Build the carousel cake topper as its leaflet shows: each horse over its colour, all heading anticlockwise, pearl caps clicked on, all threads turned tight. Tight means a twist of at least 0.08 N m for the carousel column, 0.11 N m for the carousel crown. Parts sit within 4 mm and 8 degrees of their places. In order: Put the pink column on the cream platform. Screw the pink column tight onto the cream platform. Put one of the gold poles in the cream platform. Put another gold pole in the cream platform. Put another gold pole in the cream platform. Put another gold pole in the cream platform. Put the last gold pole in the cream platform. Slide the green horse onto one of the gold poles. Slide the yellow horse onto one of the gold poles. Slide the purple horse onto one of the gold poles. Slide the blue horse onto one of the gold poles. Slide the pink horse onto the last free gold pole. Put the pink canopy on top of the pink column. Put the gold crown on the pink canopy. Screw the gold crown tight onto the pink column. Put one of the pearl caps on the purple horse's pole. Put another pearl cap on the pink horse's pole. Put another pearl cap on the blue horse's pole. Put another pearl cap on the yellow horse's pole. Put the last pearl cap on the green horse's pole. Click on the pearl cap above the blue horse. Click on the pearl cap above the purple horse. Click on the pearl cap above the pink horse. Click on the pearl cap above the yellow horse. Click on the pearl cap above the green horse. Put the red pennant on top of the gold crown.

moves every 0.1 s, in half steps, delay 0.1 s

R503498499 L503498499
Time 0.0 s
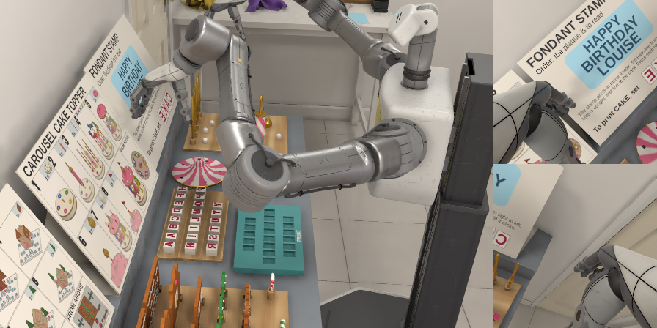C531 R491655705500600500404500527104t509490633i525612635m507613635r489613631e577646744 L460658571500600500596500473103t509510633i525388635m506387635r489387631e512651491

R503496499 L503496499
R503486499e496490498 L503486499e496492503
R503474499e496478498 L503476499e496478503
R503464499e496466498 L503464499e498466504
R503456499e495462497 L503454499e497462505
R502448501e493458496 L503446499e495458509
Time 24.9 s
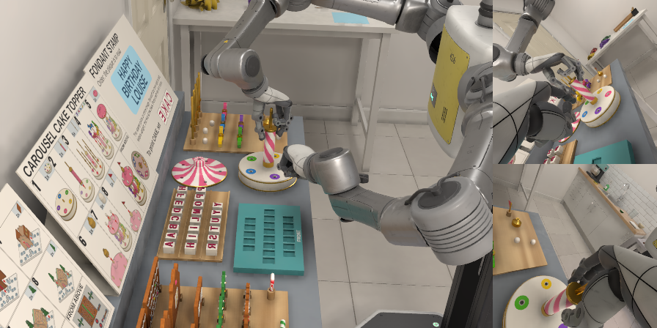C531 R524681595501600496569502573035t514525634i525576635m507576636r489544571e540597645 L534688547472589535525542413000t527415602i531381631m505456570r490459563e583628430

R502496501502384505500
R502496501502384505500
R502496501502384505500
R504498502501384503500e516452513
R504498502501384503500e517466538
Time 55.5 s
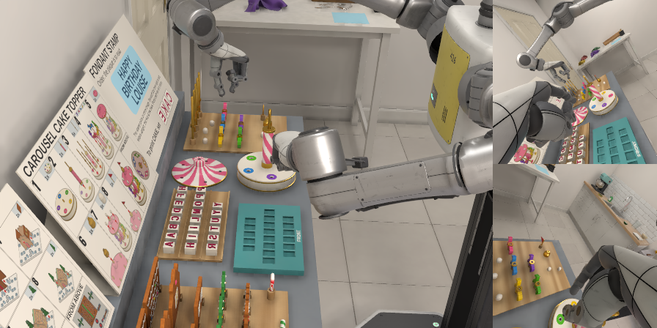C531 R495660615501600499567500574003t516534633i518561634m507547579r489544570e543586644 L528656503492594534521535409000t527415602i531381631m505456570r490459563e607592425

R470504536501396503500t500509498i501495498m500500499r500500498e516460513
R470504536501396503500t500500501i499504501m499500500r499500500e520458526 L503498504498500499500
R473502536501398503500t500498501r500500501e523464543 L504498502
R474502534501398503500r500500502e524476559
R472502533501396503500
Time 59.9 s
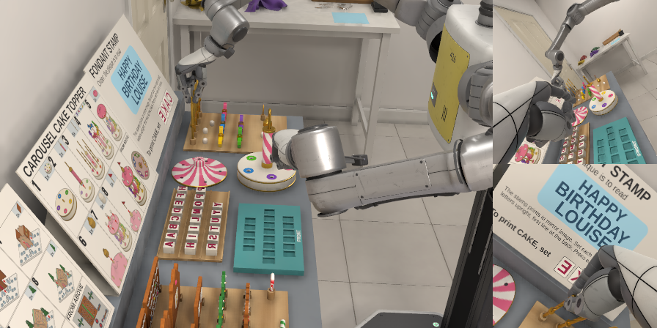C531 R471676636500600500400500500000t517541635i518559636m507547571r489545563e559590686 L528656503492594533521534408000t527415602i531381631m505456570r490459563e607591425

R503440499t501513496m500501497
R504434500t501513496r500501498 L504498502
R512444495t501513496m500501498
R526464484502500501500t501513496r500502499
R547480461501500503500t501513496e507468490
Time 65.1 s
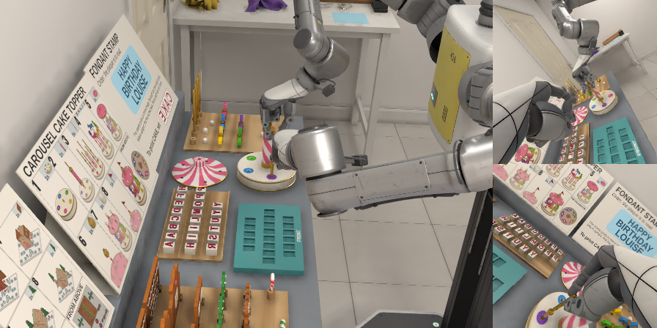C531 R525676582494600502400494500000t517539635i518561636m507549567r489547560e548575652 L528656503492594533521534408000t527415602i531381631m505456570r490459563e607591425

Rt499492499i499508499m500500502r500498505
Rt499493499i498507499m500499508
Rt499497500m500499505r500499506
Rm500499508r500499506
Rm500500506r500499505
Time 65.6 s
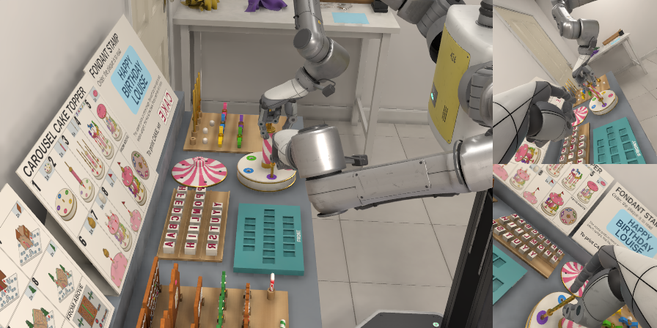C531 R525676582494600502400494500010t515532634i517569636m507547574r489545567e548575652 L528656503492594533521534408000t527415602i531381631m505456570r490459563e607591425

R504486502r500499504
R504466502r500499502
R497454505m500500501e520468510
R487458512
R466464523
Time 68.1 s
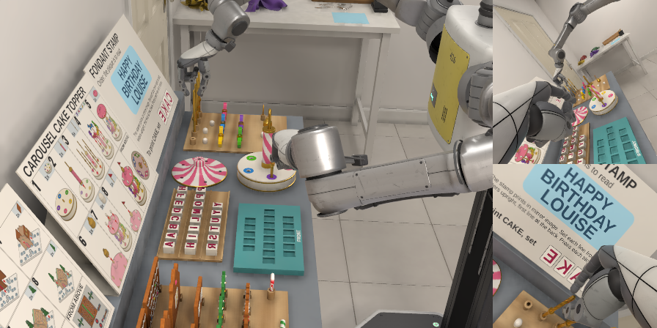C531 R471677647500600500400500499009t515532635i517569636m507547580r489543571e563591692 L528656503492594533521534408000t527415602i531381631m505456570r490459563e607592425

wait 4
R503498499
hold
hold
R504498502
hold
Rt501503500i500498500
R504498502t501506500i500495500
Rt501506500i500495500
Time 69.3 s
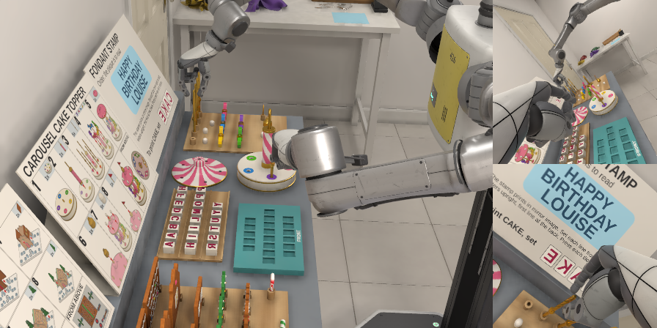C531 R471677646500600500400500499007t516534635i517568636m507547580r489543571e563591692 L528656503492594533521534408000t527415602i531381631m505456570r490459563e607592425

Rt501506500i501494500
Rt501505500i501494500
Rt501505500i501494500
Rt500502500i500496500
Rt501505498i501495498r500500499
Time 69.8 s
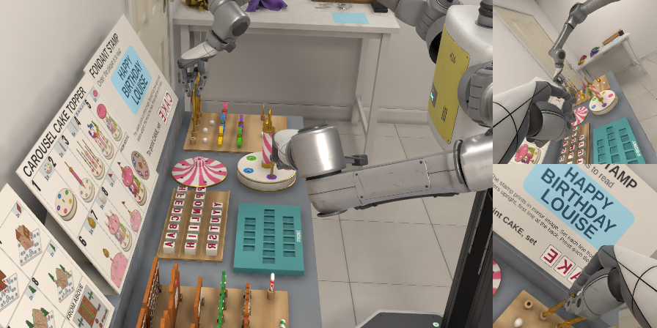C531 R472677646500600500400500499000t517540635i517561636m507547580r489543571e563591692 L528656503492594533521534408000t527415602i531381631m505456570r490459563e607592425

Rt501510496i501491496m500500497r500500497
Rt501513495i502489495
Rt501512496m500500496r500500497
Rt501511496i502488496m500500497r500500497
Rt501511496m500500497r500500497
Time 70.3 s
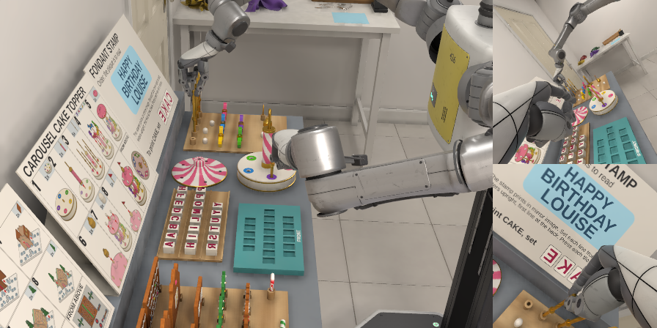C531 R471677647500600500400500499000t517542634i517560635m507547576r489543568e563591692 L528656503492594533521534408000t527415602i531381631m505456570r490459563e607592425

Rt501511496m500500497r500500497
Rt501511497m500500497r500501497
R504494502t501511497m500500497r500501497
R504470502t501512496i502489496m500500497r500501497
R504446502t501512496m500500497
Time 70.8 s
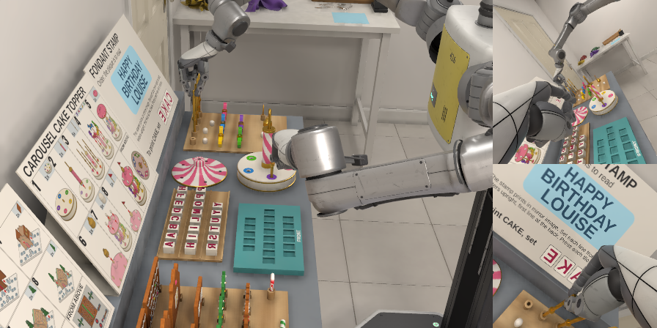C531 R472676647500600500400500499000t517541634i517559636m507547571r489544563e564590692 L528656503492594533521534408000t527415602i531381631m505456570r490459563e607592425

R503432499t501512496m500501497r500501498
R506434496t501511496
R525446486t501511496r500502499
R548458473499500502500t501511496
R579468450t501512496
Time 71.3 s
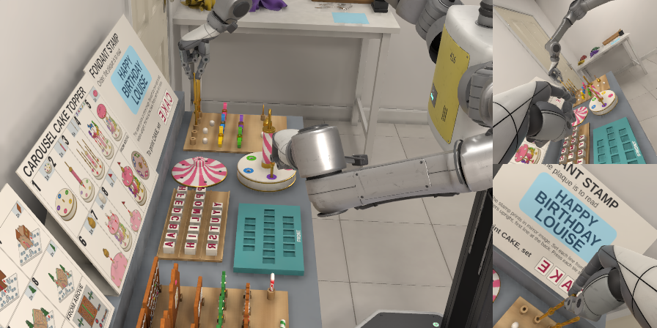C531 R475662645500600500400500499000t517541634i518559636m507548568r489546560e568583694 L528656503493594533521534408000t527415602i531381631m505456570r490459563e607592425

R605472435501500503500t501512496e527450500
R619480424t501511496e523450494
R622488423500500500500t501511497e516458490
R621500420500500500500t501511497
R619506417t501511497
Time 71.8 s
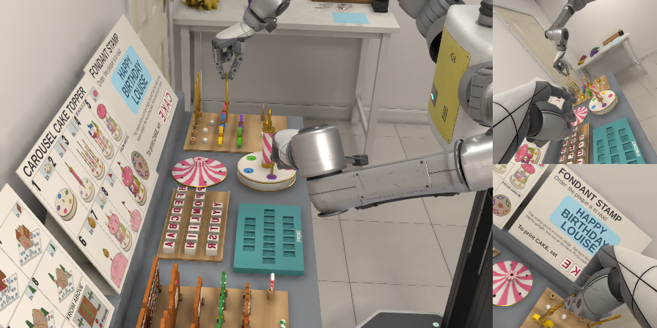C531 R498657630497600500400497499000t517541634i518559636m507548568r489547560e574573694 L529656503493594533521534408000t527415602i531381631m505456570r490459563e607592425

R617510411t501512496
R612510407501500498500t501512496e460474437
R604512402500500500500t501512496e447474415
R593510401t501511496
R569506416t501511496
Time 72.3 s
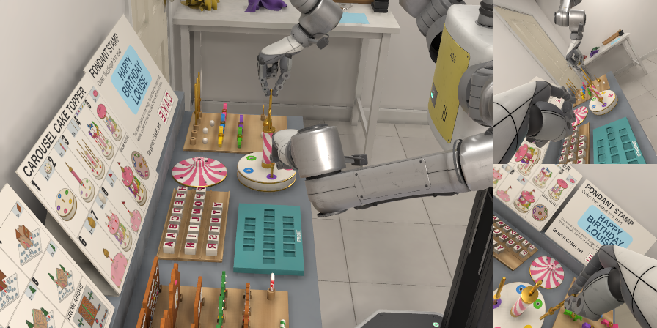C531 R527659607495600500400495500000t517542634i518559636m507548568r489547560e568566682 L528656503493594533521534408000t527415602i531381631m505456570r490459563e607591425

R546504440t501511496
R523502472t501511496
Rt501511496
Rt501511497
R504498502t501511497
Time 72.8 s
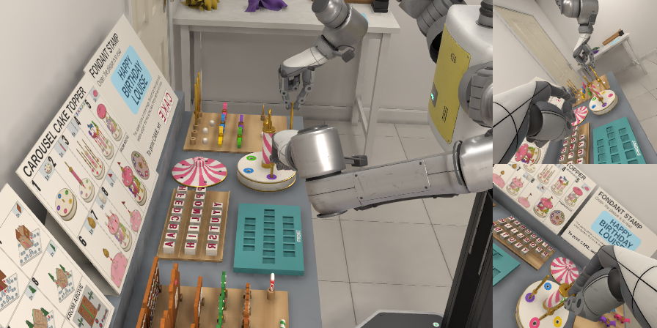C531 R537660594496600500400496500000t517542634i518559636m507548568r489547560e561564668 L528656503493594533521534408000t527415602i531381631m505456570r490459563e607591425

R503500499t501511497
R503512499t501512496
R504526502501500503500t501512496
R503534504t501512496
R503532504t501511496
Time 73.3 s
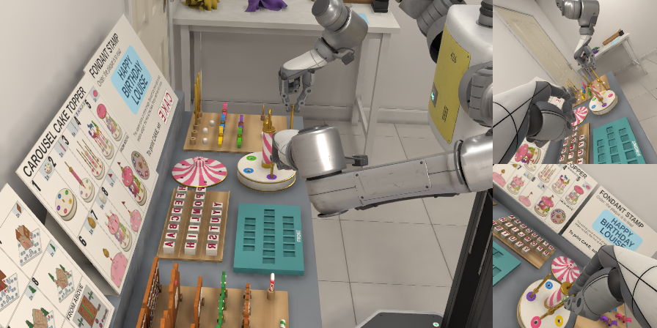C531 R537663594496600500400496500000t517542634i518559636m507548568r489547560e559566666 L528656503492594533521534408000t527415602i531381631m505456570r490459563e607591425

R504528502t501511496
R504524502t501511496
R504524502t501511496
R504526502t501511496e487516486
R502528501t501511497
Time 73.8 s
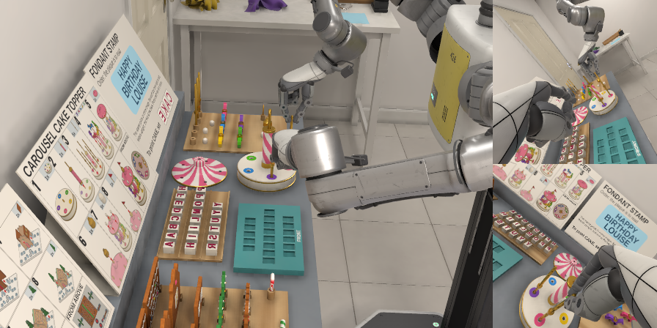C531 R537671594495600501400495500000t517542634i518559636m507548568r489547560e554572663 L528656503492594533521534408000t527415602i531381631m505456570r490459563e607591425

R502526501t501511497
R503518504t501511497
Rt501511496
Rt501511496
Rt501511496
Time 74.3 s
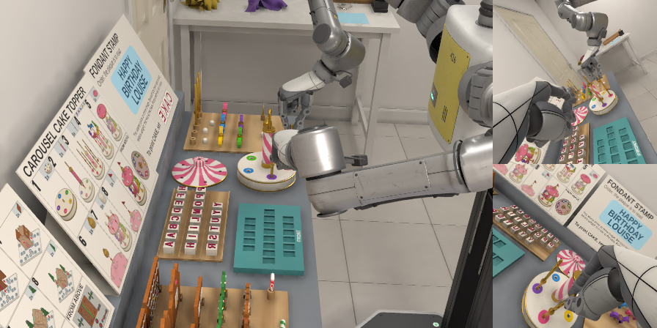C531 R537676594495600501400495500000t517542634i518559636m507548568r489547560e552574662 L528656503492594533521534408000t527415602i531381631m505456570r490459563e607591425

Rt500509497i501491497
Rt500503499i500497499
Rt500499500i500501500
hold
Rt500499500i500501500
Rt500499500i500501500
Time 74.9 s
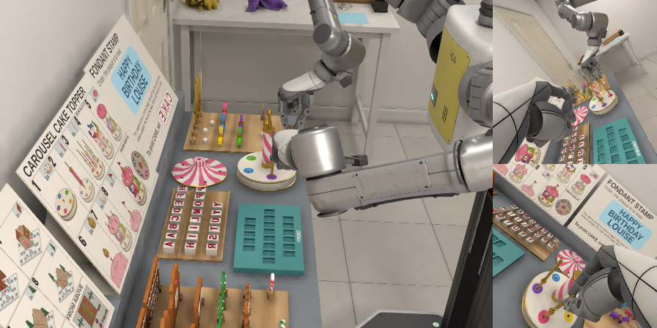C531 R537676594495600501400495500000t517540634i517561636m507548568r489547560e552574662 L528656503492594533521534408000t527415602i531381631m505456570r490459563e607592425

Rt500497500i500503500
Rt499494500i499506500m500499503r500499503
Rt499494500i499507500m500498505r500497506
Rm500499508r500497507
Rm500500505r500498507
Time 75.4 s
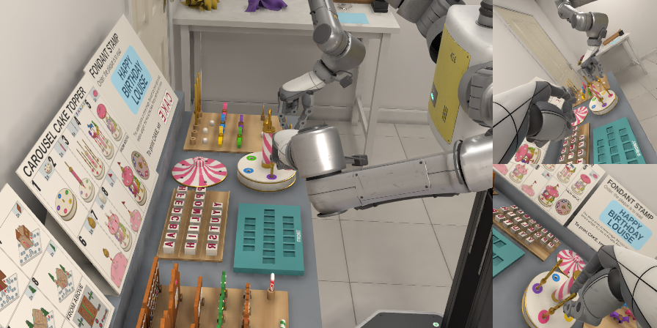C531 R537676594495600501400495500006t516535634i517566636m507547571r489545563e552574662 L528656503492594533521534408000t527415602i531381631m505456570r490459563e607592425

hold
R502494501m499500502r500500503
R502476501m499500502r500500502
R503454504m500500502
R501446516m500500502
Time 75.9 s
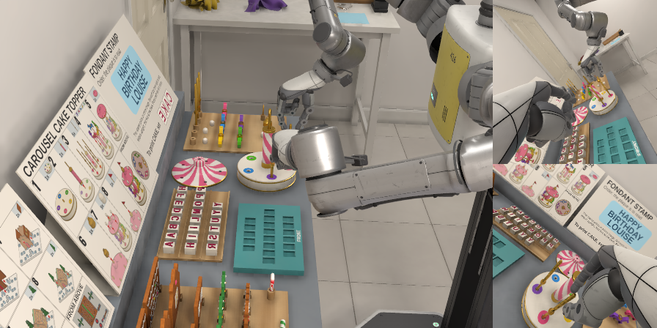C531 R537674594495600500400495500009t516533634i517569636m507547577r489543571e553573662 L528656503493594533521534408000t527415602i531381631m505456570r490459563e607592425

R493448532m500500502
R467456560499500497500m500500502
R440462584500500496500
R418474600e566506596
R408484601499500497500e556514580
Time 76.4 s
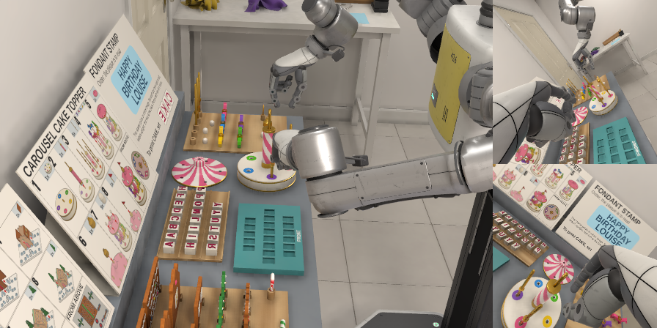C531 R528661607497600501400497499009t516533634i517569636m507547580r489543571e569567683 L528656503492594533521534408000t527415602i531381631m505456570r490459563e607592425

R403492599e542524564
R400498595e528530550
R400504595500502500500e515532537
R401508593498502499500e503534524
R399510592498500499500
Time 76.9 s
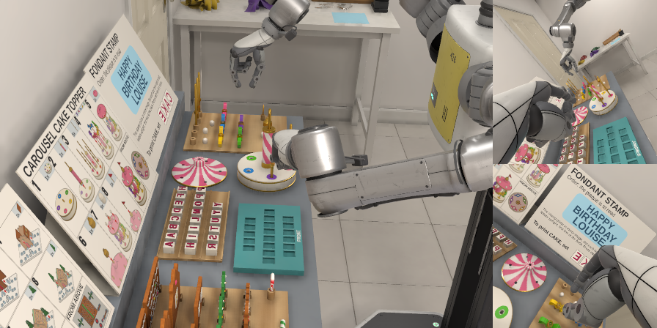C531 R502661631499600501400499500009t516533634i517569636m507547580r489543571e575574696 L528656503492594533521534408000t527415602i531381631m505456570r490459563e607591425

R399514592
R405518589
R414524582
R429530565
R449536548
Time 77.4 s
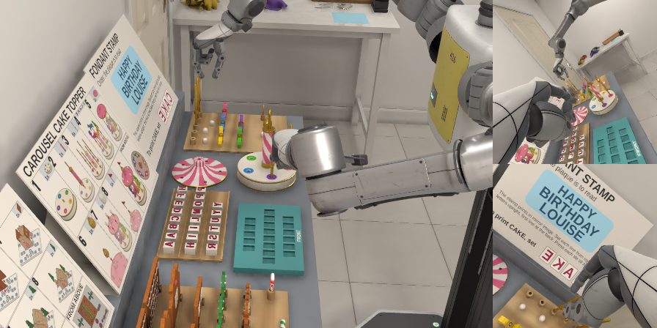C531 R478665653500600500400500500009t516533634i517569636m507547580r489543571e571585698 L528656503492594533521534408000t527415602i531381631m505456570r490459563e607592425

R472540524
R492540507
R501536498500500500500e483514489
R504530497
R502516496
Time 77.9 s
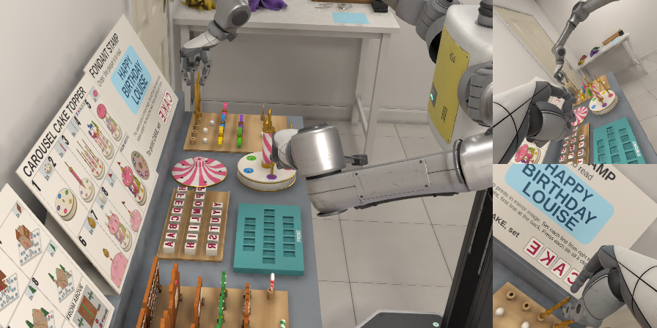C531 R472674658500600500400500500009t516533634i517569636m507547580r489543571e568590697 L528656503492594533521534408000t527415602i531381631m505456570r490459563e607592425

hold
hold
R504498502
Rt500502500i500497500
Rt501505500i501494500
R502500501t501505500i501494500
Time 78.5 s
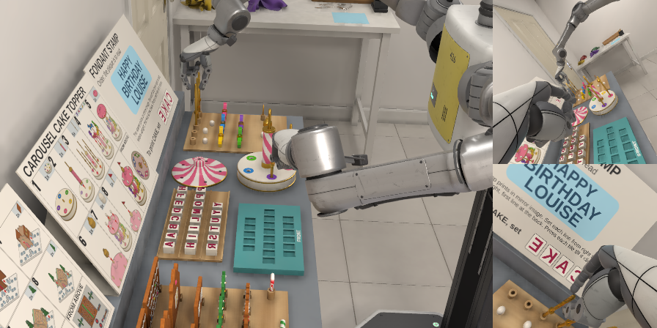C531 R472677658500600500400500499007t516534634i517568636m507547580r489543571e567591697 L528656503492594533521534408000t527415602i531381631m505456570r490459563e607592425

Rt501505500i501493500
Rt501505500i500494500
R504498500t501504500i500494500
Ri500495499
Rt500504498i501494497
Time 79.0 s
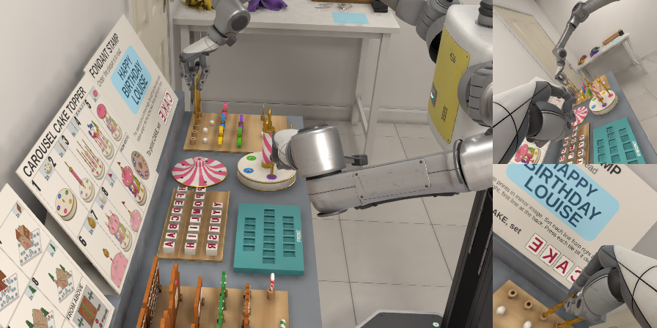C531 R472677658500600500400500499000t517540635i517560637m507547580r489543571e567591697 L528656503492594533521534408000t527415602i531381631m505456570r490459563e607591425

Rt501509497i502490496m500500497r500500497
Rt501513495i502488495
Rt501512496m500500496r500500497
Rt501512496m500500497r500500497
Rt501511497m500500497r500500497
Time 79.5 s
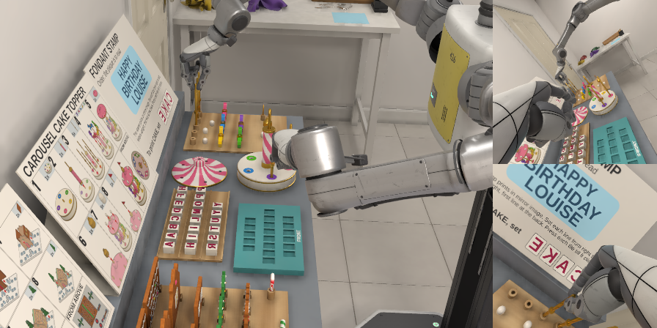C531 R472677658500600500400500499000t517541634i518559636m507547576r489543568e567591697 L528656503492594533521534408000t527415602i531381631m505456570r490459563e607592425

Rt501511496m500500497r500500497
Rt501511496m500500497r500501497
R502494501t501511496m500500497r500501497
R502474501t501511496m500500497r500501497
R502450501t501511496m500500497r500501497
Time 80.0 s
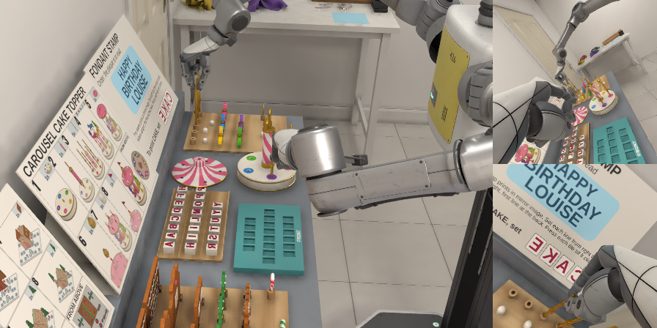C531 R472677658500600500400500499000t517540634i518558635m507547572r489544564e567591697 L528656503492594533521534408000t527415602i531381631m505456570r490459563e607592425

R504432500t501511496m500501497
R507428495t501511497r500501499
R515436479t501511497m500501498r500502499
R527452455502500501500t501511497
R543472423501500503500t501511496
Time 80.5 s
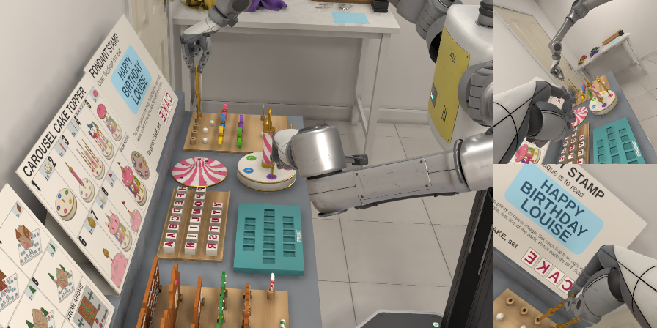C531 R474661655500600500400500500000t517540634i518558635m507548568r489546560e572583697 L528656503492594533521534408000t527415602i531381631m505456570r490459563e607592425

R556488398t501511496e489458468
R564500387499500502500t501511496e481460459
R565504385t500511496
R566508383500500500500t500511497
R566506383500500500500t500511497
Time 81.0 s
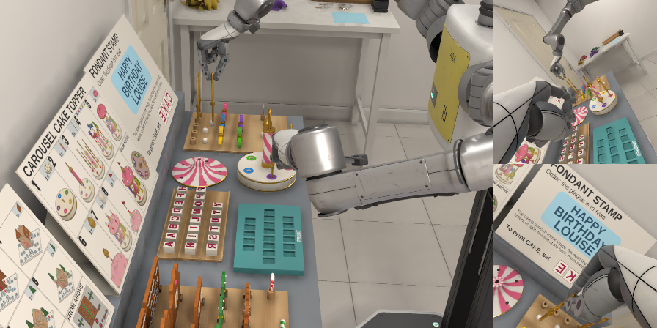C531 R487659632497600500400497500000t517541634i518558635m507549567r489547560e569575690 L528656503493594533521534408000t527415602i531381631m505456570r490459563e607591425

R567504386t500511497
R567502386501500503500t500511496e461476422
R565500390t500511496e462476416
R560498396t500511496e464480417
R548496419500500500500t500511496
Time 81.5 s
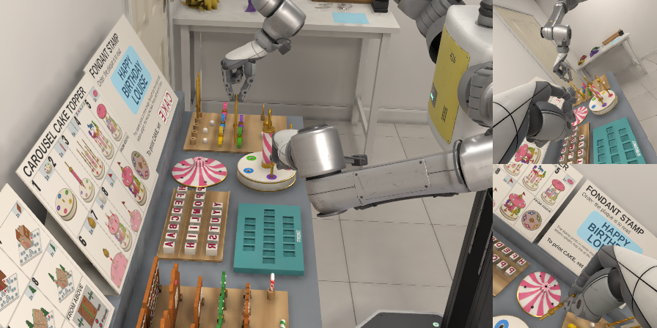C531 R505660599495600500400495500000t517541634i518558635m507549567r489547560e559567669 L528656503493594533521534408000t527415602i531381631m505456570r490459563e607592425

R534496446t500511496
R519498476t500511496
R508498493t500511497
Rt500511497
Rt500511497
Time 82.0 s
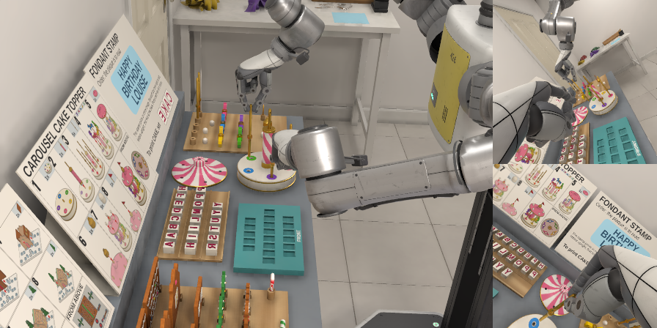C531 R510660589495600500400495500000t517540634i518558635m507549567r489547560e557566662 L528656503492594533521534408000t527415602i531381631m505456570r490459563e607591425

R502500501t500511496
R502512501t500511496
R503526504t500511496
R503534504t500511496
R503532504t500511496
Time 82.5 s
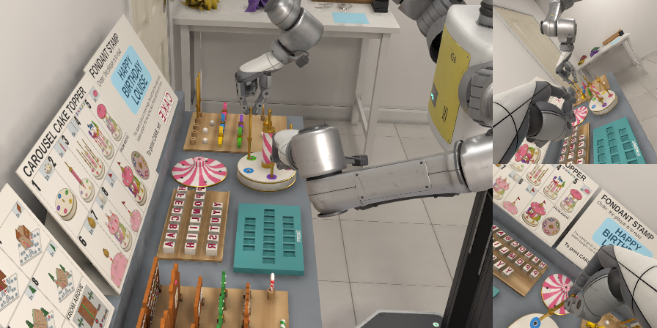C531 R510664589496600500400496500000t517541634i518558635m507549567r489547560e555569661 L528656503492594533521534408000t527415602i531381631m505456570r490459563e607591425

R503528504t500511496
R504524502t500511496
R504524502t500511497
R504526502t500511497
R501528503t500511497
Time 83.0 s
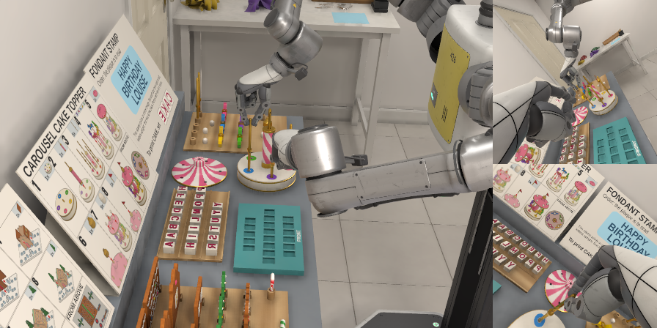C531 R511671589496600500400496500000t517540634i518558635m507549567r489547560e552573660 L528656503492594533521534408000t527415602i531381631m505456570r490459563e607591425

R501526503t500511496i502489496
R503518504t500511496
R504506502t500511496
Rt500511496
Rt500511497
